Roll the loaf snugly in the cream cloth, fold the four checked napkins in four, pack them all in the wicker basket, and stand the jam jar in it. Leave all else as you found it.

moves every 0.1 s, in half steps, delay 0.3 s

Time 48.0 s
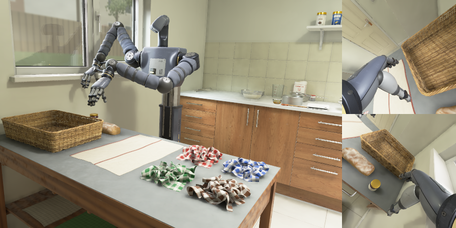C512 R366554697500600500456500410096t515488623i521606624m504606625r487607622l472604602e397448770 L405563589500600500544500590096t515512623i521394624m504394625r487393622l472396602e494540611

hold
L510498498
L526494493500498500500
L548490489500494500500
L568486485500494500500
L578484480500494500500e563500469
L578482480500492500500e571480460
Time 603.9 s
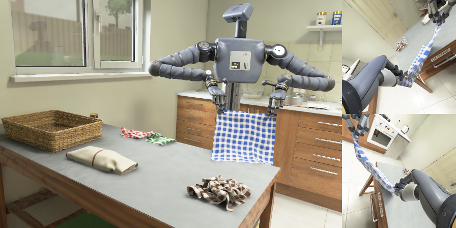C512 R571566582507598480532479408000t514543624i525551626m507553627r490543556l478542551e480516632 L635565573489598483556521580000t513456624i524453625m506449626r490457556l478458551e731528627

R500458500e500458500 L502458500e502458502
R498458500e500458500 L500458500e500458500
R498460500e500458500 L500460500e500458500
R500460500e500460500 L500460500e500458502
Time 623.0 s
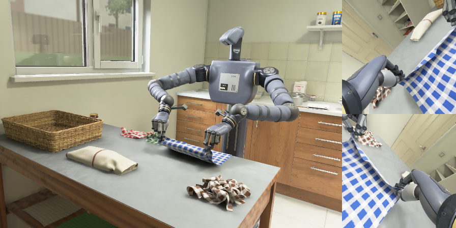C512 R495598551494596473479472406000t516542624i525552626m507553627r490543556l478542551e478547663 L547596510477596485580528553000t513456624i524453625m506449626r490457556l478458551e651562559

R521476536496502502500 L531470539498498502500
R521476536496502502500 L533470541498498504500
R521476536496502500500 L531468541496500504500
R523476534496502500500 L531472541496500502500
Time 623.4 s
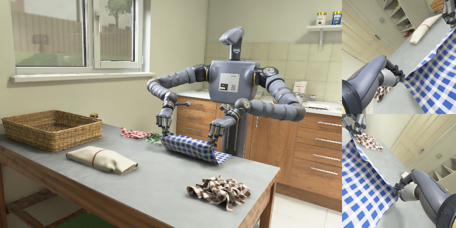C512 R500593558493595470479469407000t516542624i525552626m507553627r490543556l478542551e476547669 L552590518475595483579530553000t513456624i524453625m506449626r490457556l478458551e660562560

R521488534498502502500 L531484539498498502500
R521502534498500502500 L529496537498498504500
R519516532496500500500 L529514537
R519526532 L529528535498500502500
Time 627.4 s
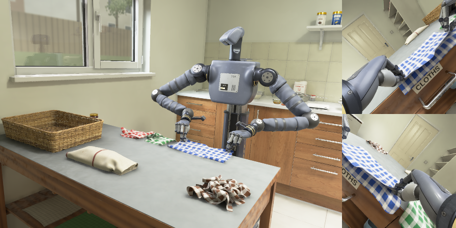C512 R524613593487585448479447418000t516541625i525551626m507552626r490543556l478542551e481566696 L580613559456585469569553549000t513456624i524453625m506449626r490457556l478458551e698578595

hold
hold
hold
Rt503534481i493480490m498483489r499500501l500500501 Lt507467482i494515492m499516489r500500501
Rt501516492i498497498m499496495r500499502 Lt504486493i498502498m500503496r500502503l500500502
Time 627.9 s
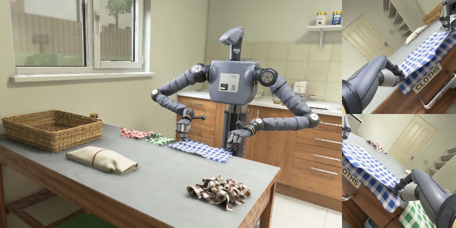C512 R524612594486585449478447418000t516541625i525551626m507552626r490543556l478542551e481566696 L581612559457585469569553549000t513456624i524453625m506449626r490457556l478458551e698578595

Rt499493499i499510500m500510499r500498505l500499504 Lt503510500i501485502m501489499r500502505l501503505
Rt499486500i499515500m500514499r500498508l501498505 Lt502518501i500483501m501485500r500502508l500502504
Rt499482501i499517500m500515500 Lt501521501i500482500m500485500l500501503
Rt500488501i500508499m500508500r500499505l500500502 Lt500513501i499490499m500492501r500500504l500500502
Rt500497500m500502500r500500502l500500502 Lt500504500i499497499m500498500r500500502
Rm500499500 Lm500501500l501500502
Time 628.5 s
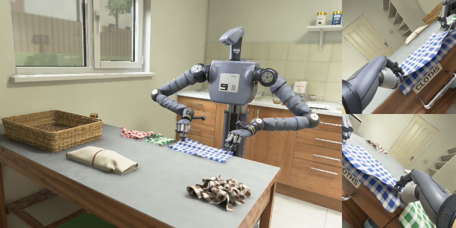C512 R524612594486585449478447418008t515537623i524560626m506560625r490541561l478541555e481566696 L581612559457585469569553549008t515463624i525441626m506439625r490460561l478461555e698578595

Ri500499500 Lt500499500i500501500
Rl500500501 Lt500499500l500500502
hold
Ll500500501
Rl501499501
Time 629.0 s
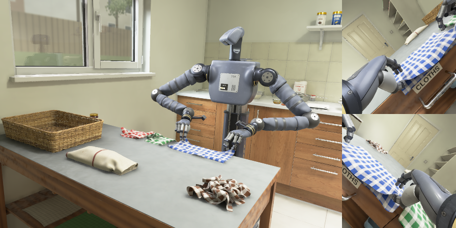C512 R524612594486585449478447418026t515526624i524567625m506568625r490540566l478540558e481566696 L581612559457585469570553549027t515474624i524433625m506432625r490460566l478461559e699578595

R504500504 L502500504
R508500510 L506500508498500502500
R512498518 L510498514
R517496524 L514498522
R521498528498500500500 L517498526500500502500e518492518
R521500530 L519498528e520494520
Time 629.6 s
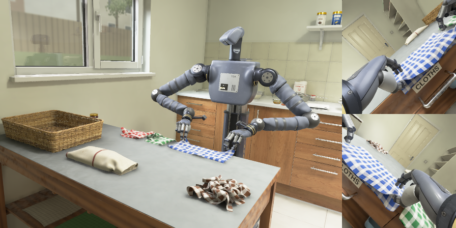C512 R525612595486585449478448418026t515526624i524567625m506568625r490541566l479539560e481566696 L581612560457584469569554548027t515474624i524433625m506432625r490460566l478461559e699578596

R521498530 L519498528498500502500e519496524
R521498530 L517500526498500502500e519496526
R519498526 L514498522498500502500e517496524
R514500520 L512500518e512498520
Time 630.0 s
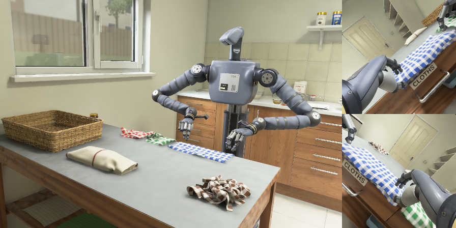C512 R530612601486585449478447418026t515526624i524567625m506568625r490541566l479539560e482567699 L585612566455584469569554548027t515474624i524433625m506432625r490460566l478461559e703577600

R510500512 L508500512500500502500e508498512
Le504498504
hold
hold
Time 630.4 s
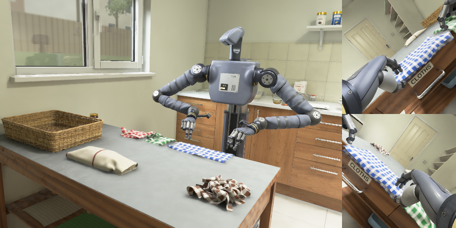C512 R533611606486585448478447418026t515526624i524567625m506568625r490541566l479539560e483568702 L588612570455583468568556548027t515474624i524433625m506432625r490460566l478461559e706576605

hold
R506494488502500500500t500491500i500509500m500509500 L500504500496500504500t500509500i500491500m500491500
R511490474506500500500t500489500i500511500m500511500 L502508500492500510500t500510500i500490500m500490500
R517484458512500498500 L502512498488500516500t500508500
R523478447514500496500e504514428 L502516498486500520500
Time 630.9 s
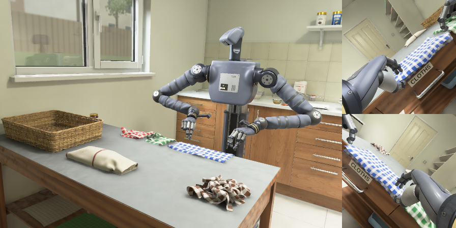C512 R533612607486585449478447418026t515526624i524567625m506568625r490541566l479539560e483568702 L588611570454583468567556548027t515474624i524433625m506432625r490460566l478461559e707576605

R525478445514500496500e508512422 L502518500486502520500
R521480452512502498500e510510428 L502516500488502518500
R519480454512502498500 L504518500488502516500
R521480452512500496500 L504522500488500516500
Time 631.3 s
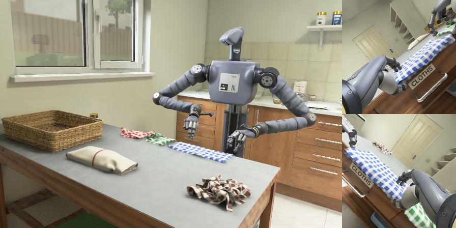C512 R537608599488588455477453415047t515516624i524578625m506578625r490541566l479539560e484571692 L588613570445574462561567543046t515483624i524423625m506423625r490460566l478461559e706582620

R521480448514500496500 L504522502488500516500
R523478443514502496500 L502520500486502520500e405518564
R527478439514502496500 L502520500484502522500e433514529
R527478439516502496500 L502518498484502522500e450512509
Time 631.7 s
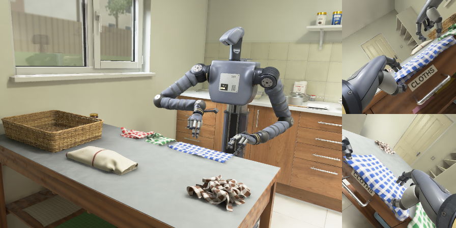C512 R542604588490592463476462411048t515516624i524578625m506578625r490541566l479539560e487573676 L589617569436563456552577536046t515484624i524423625m506422625r490460566l478461559e687594654

R525480439516502496500 L500516496486502520500e464512493
R527486435514502496500 L496514492488500516500e476512483
R530496429512502496500 L492510486492500512500e487514476
R534506423512502498500 L488504480e499512468
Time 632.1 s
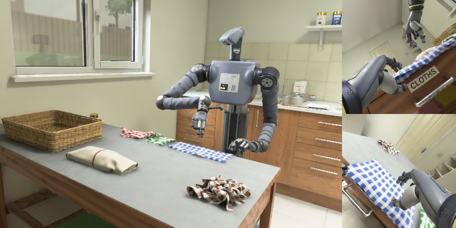C512 R547600576493596474473473407048t515516624i524578625m506579625r490541566l479539560e493573659 L589621569427548451540588526046t515484624i524423625m506422625r490460566l478461559e670598663

R536514419512502498500 L483502474e509510462
R536516417512502496500 L481500472500500500500e513508460
R536516417512502496500 L481500474e511508460
R534516417510502496500 L483500474e509508462
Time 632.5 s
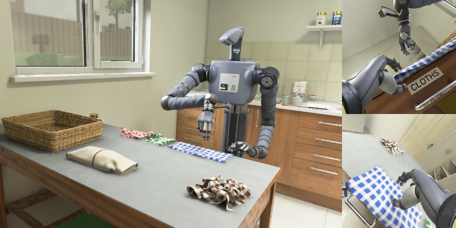C512 R554599561495599485471484406048t515516624i524578625m506579625r490541566l479539560e502570644 L587623566423538449531593521046t515484624i524423625m506422625r490460566l478461559e667600659

R534516423510502496500 L485500476e507506464
R527512437508502498500e549466453 L486500480e505504472
R517508458504502498500e529464465 L490500486e502502480
R506504480e512480484 Le502502490
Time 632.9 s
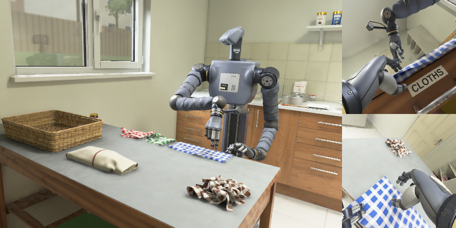C512 R561602546497600493470493405048t515516624i524578625m506579625r490541566l479539560e516567629 L584623561423537449531593521046t515484624i524423625m506422625r490460566l478461559e669602650

hold
hold
hold
hold
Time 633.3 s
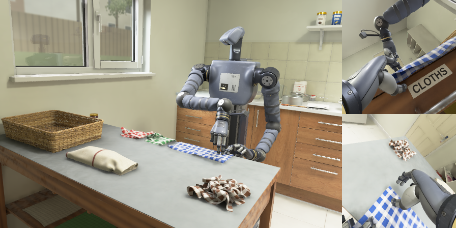C512 R566605534499600499468499405048t515516624i524578625m506579625r490541566l479539560e523561622 L581623557423538449531593521046t515484624i524423625m506422625r490460566l478461559e670603645

R502506498 L502494500
R502512498e500494496 L502488502e514496498
R502516498e498490496 L502482502e520496494
R502518498e498492496 L502480502e520494496
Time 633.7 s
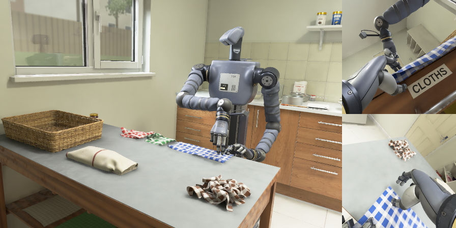C512 R566605534499600499468498405048t515516624i524578625m506579625r490541566l479539560e523561622 L581623557423538449531593521046t515484624i524423625m506422625r490460566l478461559e670603645

R502518500e500496498 L502478502
R500516500e498494498 L500478502
R500516500e498492496 L500478502
R500516500e500494496 L500480502
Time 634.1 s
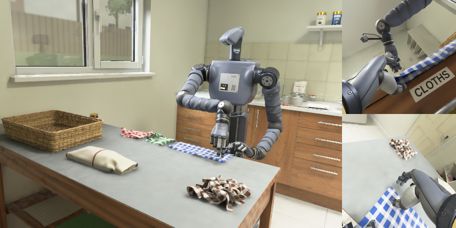C512 R566608534499600498468498405048t515516624i524578625m506579625r490541566l479539560e523560621 L582620558423538449531593521046t515484624i524423625m506422625r490460566l478461559e674602644

R500516500e500498500 L500480502
R500514500 L502480502
R502512500 L502482502
R502510500 L500488502
